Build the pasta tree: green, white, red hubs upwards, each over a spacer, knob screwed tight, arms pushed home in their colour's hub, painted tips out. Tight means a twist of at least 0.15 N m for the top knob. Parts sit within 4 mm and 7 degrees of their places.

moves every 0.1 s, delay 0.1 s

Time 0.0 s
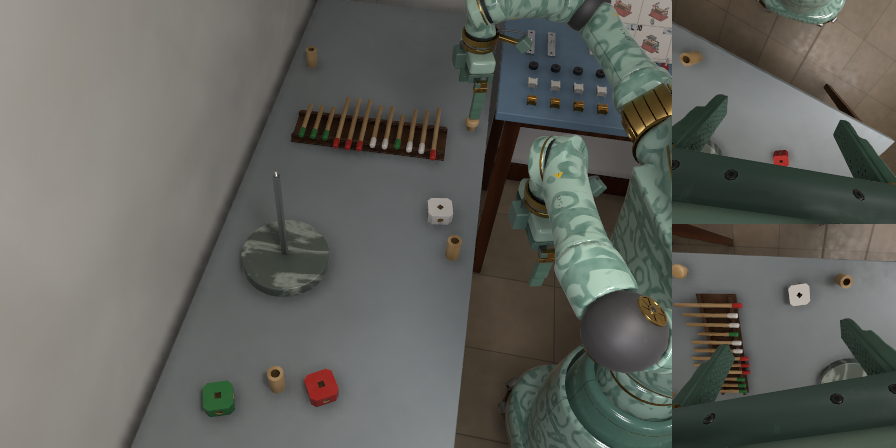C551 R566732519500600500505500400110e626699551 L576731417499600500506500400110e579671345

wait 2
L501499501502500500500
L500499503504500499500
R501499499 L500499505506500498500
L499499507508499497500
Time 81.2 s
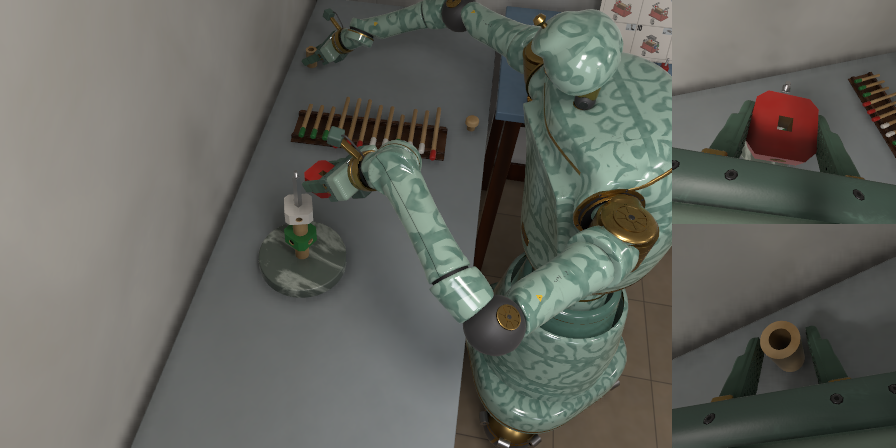C551 R475808659429562535545500589045e574743614 L487731463440562550565501576058e557724379

hold
hold
R501500500500501501460
R501500500500501501460
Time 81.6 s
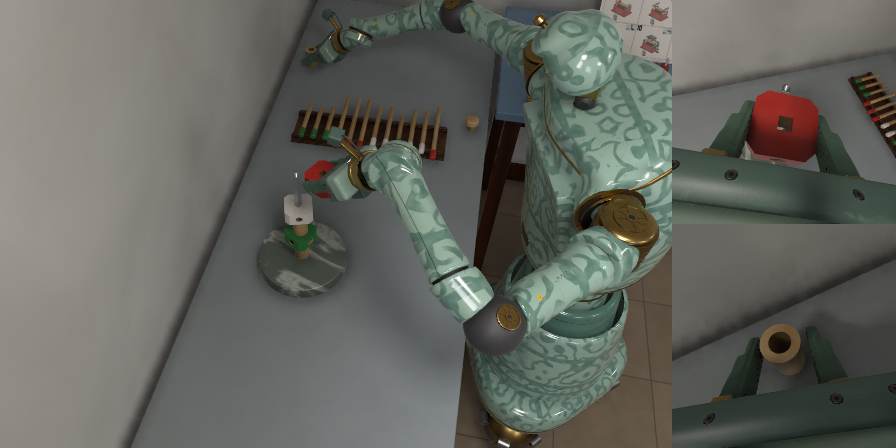C551 R474808660429561536545500589040e573743614 L487731463440562550565501576058e557724379

R501499500500500500470
hold
hold
hold
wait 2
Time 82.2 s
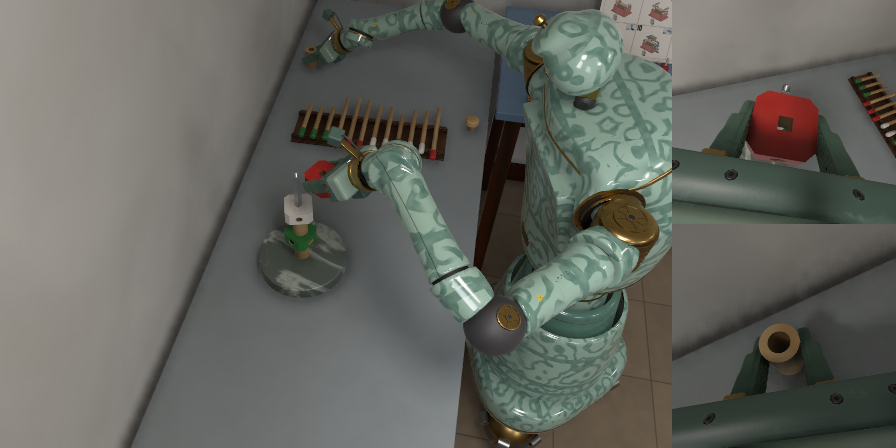C551 R475808660429561536545500589031e573743614 L487731463440562550565501576058e557724379

R501500500
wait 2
R501496501 L502499500
R501491500 L505499500
R501479497500499500500 L510499500
R501469492500498499500 L514499501
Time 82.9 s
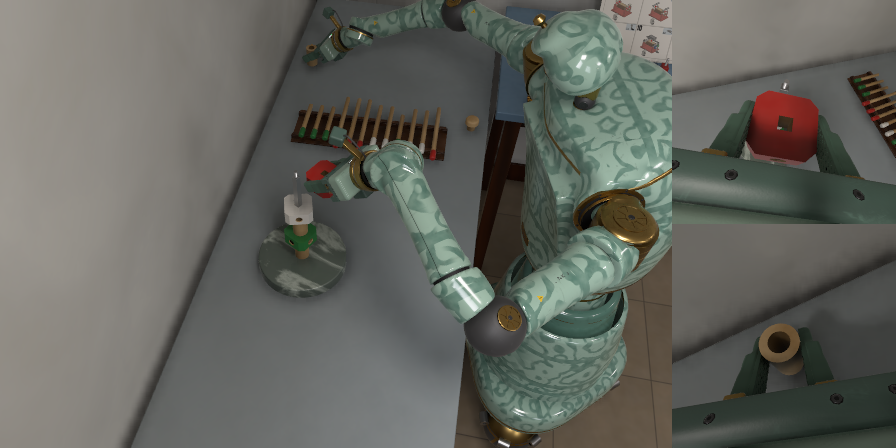C551 R475805659429561536545500589031e574742614 L489731463440562550565501576058e557724379

R502466478500494497500 L517499501
R502468464500491496500 L520499501
R502472452499488495500 L522499501
R502476444499485495500e512488506 L522500501
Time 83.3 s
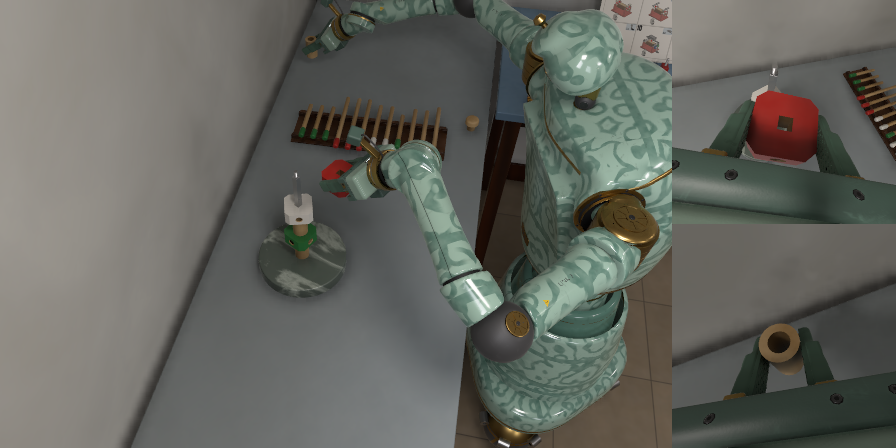C551 R475791648429564529536498593031e581735619 L496731464439562550565501576058e559724376

R503478440499484495500e509488504 L519500501
R504478440499484495500 L515500501
R504478440499484495500 L510499501
R503478439499483496500 L506499500
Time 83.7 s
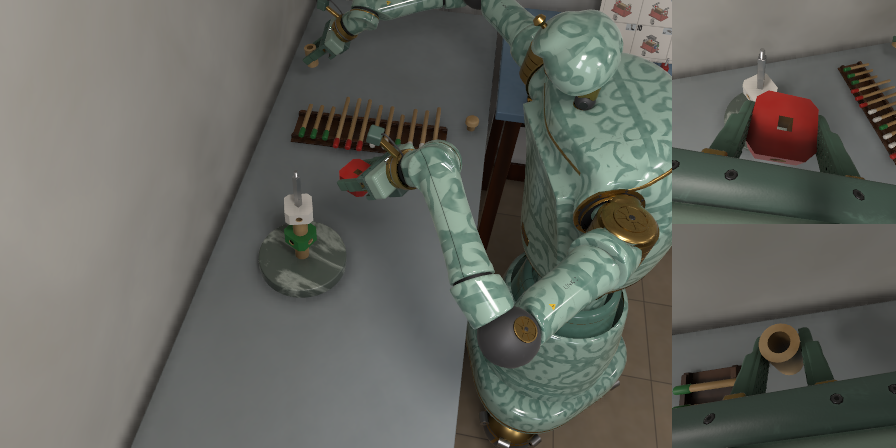C551 R476782622429570511513497599031e585731621 L504731464439562550565501576058e562724374

R503477439499483497500
R503477440499483497500
R504477440499483497500
R504477440498484498500e488489494
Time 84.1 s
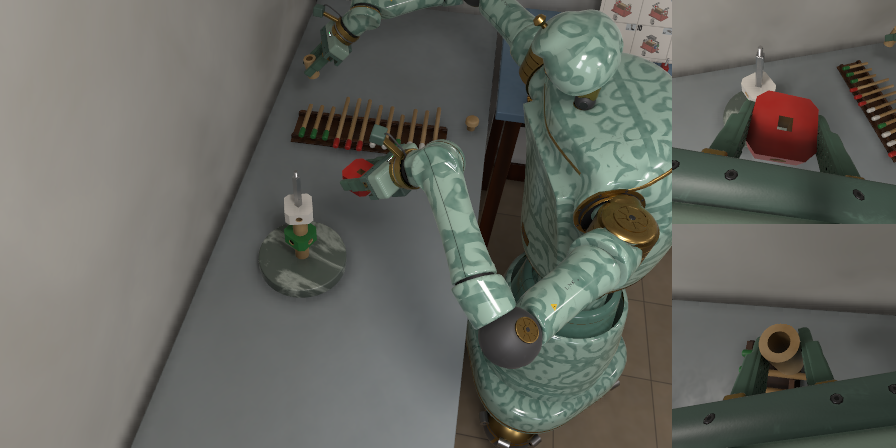C551 R477772596432573493488498599031e583728620 L505731464440562550565501576058e562723374

R504477439498484499500e485487492
R504476440498483499500
R504477441498483499500
R504476441498483500500
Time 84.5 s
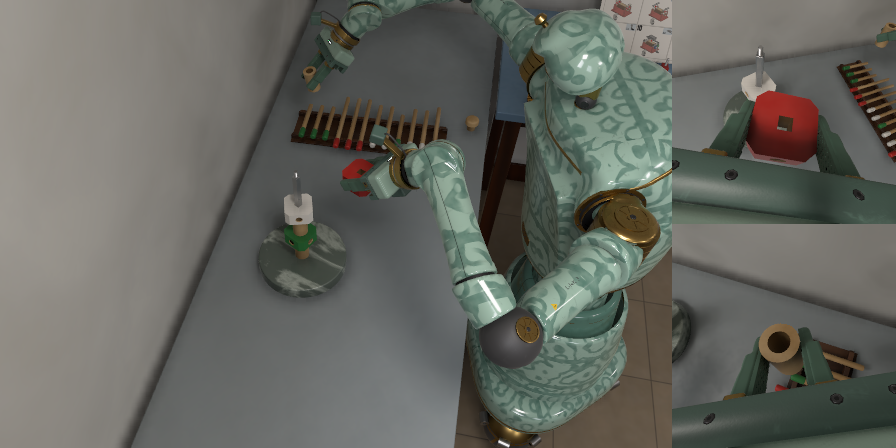C551 R478761569438574475464501593031e577723617 L505731464440562550565501576058e562723374

R505476441498484501500
R505476441498484502500
R504476442497484502500e477489481
R504476442497484502500e478486479
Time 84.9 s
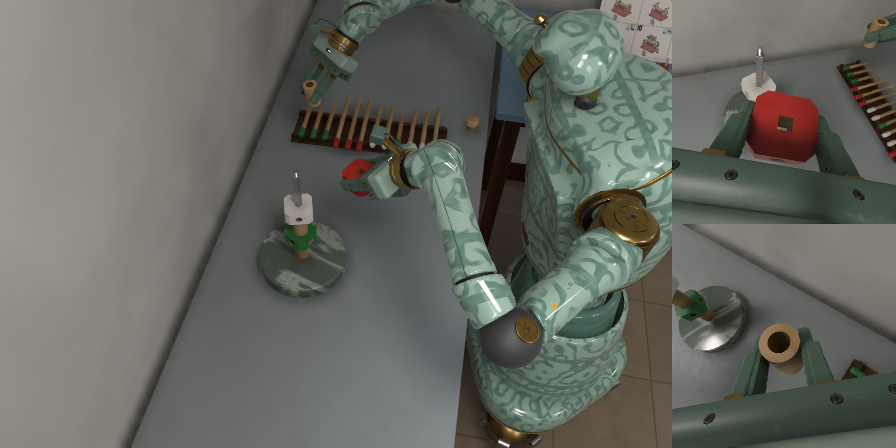C551 R479751543445572459442502581031e567719610 L505731464440562550565501576058e562723374

R505476442497484502500
R506475442497484503500
R505477442496485504500 L501500500
R504476442496485504500
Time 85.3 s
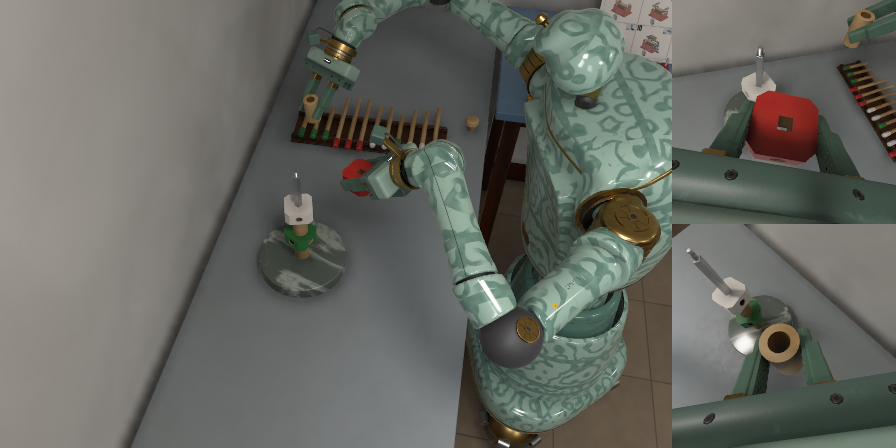C551 R481740517454568443424502565030e557714600 L505731464440562550565501576058e562723374

R505477445496485504500
R505478450496487504500
R504483464496491504500
R503489478497494503500
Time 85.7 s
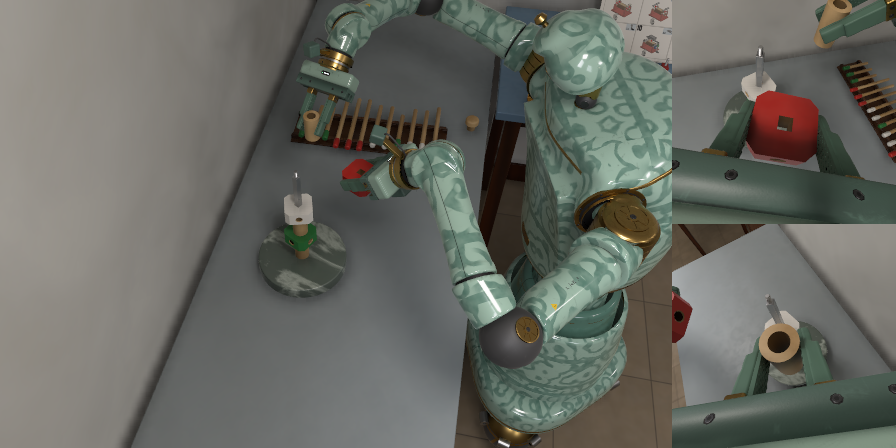C551 R482731493464563431412501547030e547712586 L505731464440562550565501576058e562723374

R501495490499497501500
hold
hold
hold
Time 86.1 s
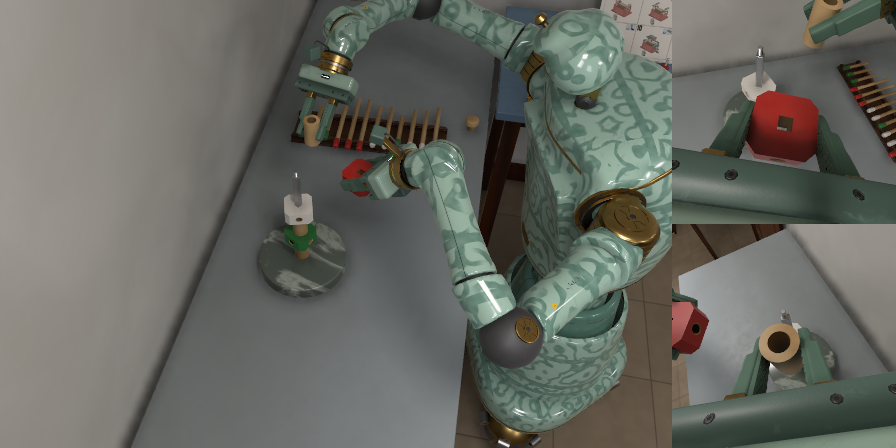C551 R482729489465561429410500544030e545712582 L505731464440562550565501576058e562723374

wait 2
R498500493
R494500485
R489501475
R486502468
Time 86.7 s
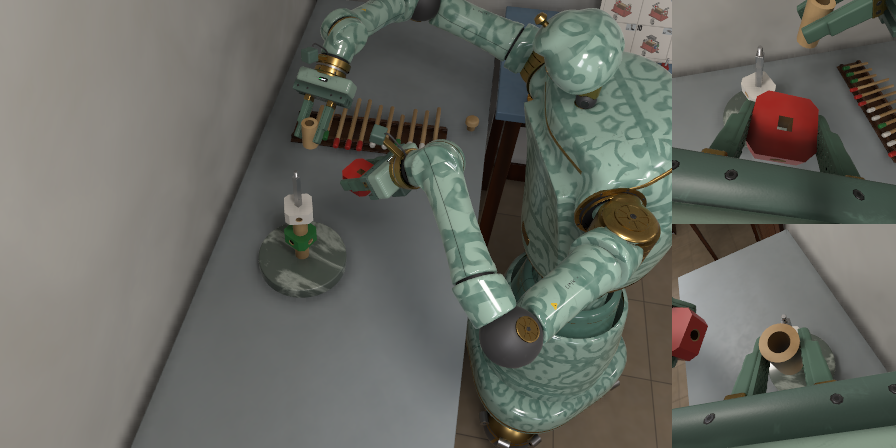C551 R481729486466561429410500544030e544712579 L505731464440562550565501576058e562723374

R487503470
R490504477
R495506487
R498508495
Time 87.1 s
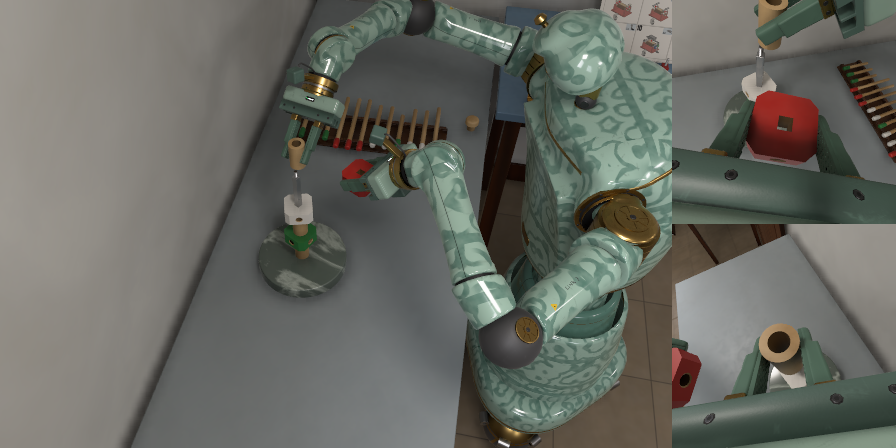C551 R475731474466561429410500544030e539712567 L505731464440562550565501576058e562723374

R500510499
R501510499e500502502
R501509500
R501509501
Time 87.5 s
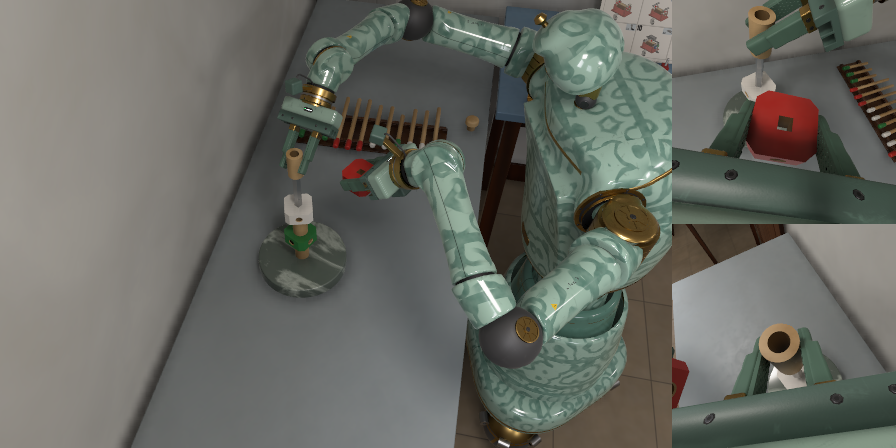C551 R474736472465561429410500544030e538714566 L505731464440562550565501576058e562723374

R501506501
R501504500
hold
hold
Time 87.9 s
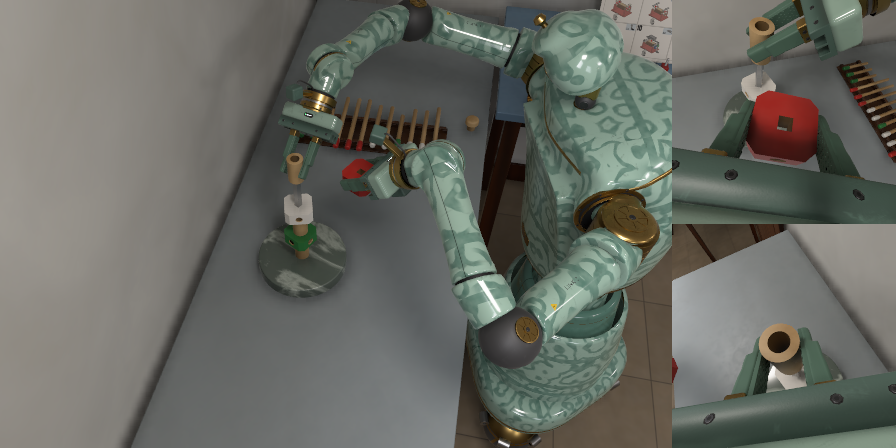C551 R474739472465561429410500544030e538715566 L505731464440562550565501576058e562723374

hold
R501506500
R501515500
R500526501
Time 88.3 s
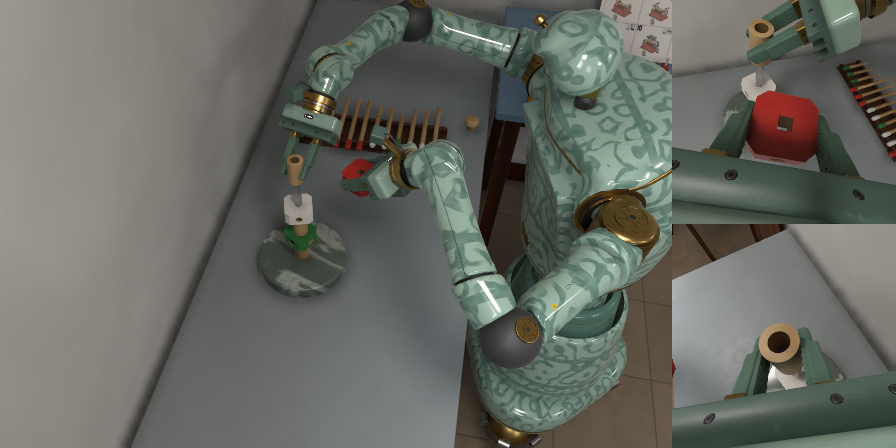C551 R474740472465561429410500544030e538716567 L505731464440562550565501576058e562723374

R500534501
R501533500
R501525500
R501515500
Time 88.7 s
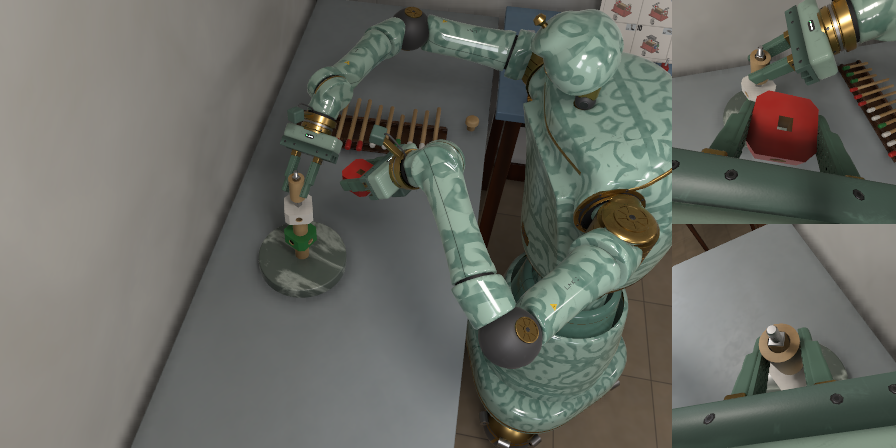C551 R474754472465561429410500544030e537723568 L505731464440562550565501576058e562723374

R501507500
hold
hold
hold
